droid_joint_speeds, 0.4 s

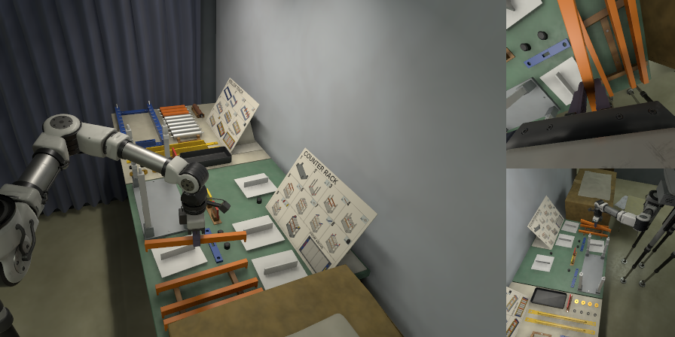R joints -74 104 97 116 80 78 -28, 664 128 170, 0 -1 -100, -19 -98 1, 15. Torso joints 680. Base. Camera 501 -591 908, 35 76 -55, 92 -38 6

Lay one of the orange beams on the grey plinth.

[-0.32, 0.17, -0.39, -0.18, -0.32, 0.32, 0.89, 1.00, 0.000, 0.000, 0.000, 0.000]
